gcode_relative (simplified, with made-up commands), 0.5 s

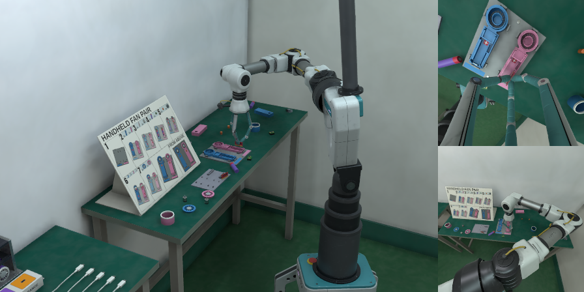R 390 -349 47, 0 0 -100, -47 -88 0, 0, tips 0 -6 199, 4 4 199, -5 3 199. Base. Camera 551 1823 1097, -3 -90 -44, -100 3 0

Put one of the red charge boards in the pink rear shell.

G91 G1 X0.1 Y0.1 Z-2.1 A0.0 B0.0 C0.0 S3.7
